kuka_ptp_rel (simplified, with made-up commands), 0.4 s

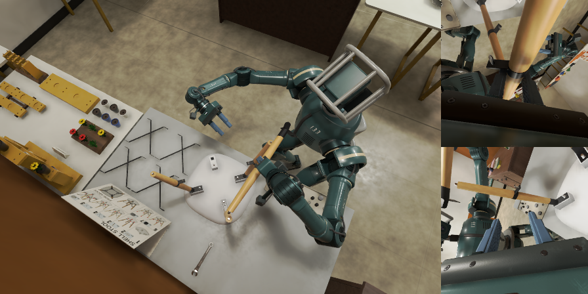R joints 86 23 -63 57 -35 100 -21, 490 -47 1053, -52 79 -33, 66 13 -74, 50. L joints 113 51 -59 84 -47 103 93, 398 197 1206, 5 -68 -73, 53 -60 60, 27. Torso joints 262. Base. Camera 556 455 2003, -3 -40 -91, -98 20 -6

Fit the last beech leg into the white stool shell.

R: PTP_REL {A1 0.00, A2 0.00, A3 -0.01, A4 0.07, A5 -0.01, A6 -0.05, A7 0.03}
L: PTP_REL {A1 5.26, A2 -17.79, A3 -7.51, A4 -8.05, A5 -8.60, A6 0.85, A7 -2.82}
L: GRIP(0.0)
